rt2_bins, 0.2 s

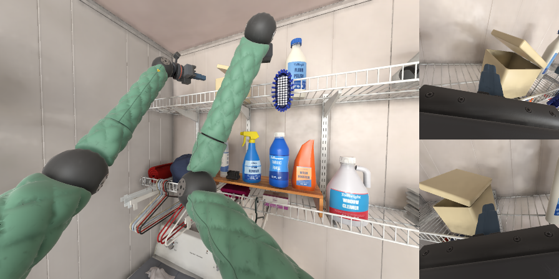R 739 -403 1132, 89 -46 -8, -46 -89 0, 0. L 926 -236 1134, 32 -95 1, -95 -32 0, 0. Head -17 1. Camera 157 -30 851, 95 -30 -4, -30 -95 0

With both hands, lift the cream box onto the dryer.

0 147 116 122 130 129 128 255 136 109 121 131 129 128 255 128 128
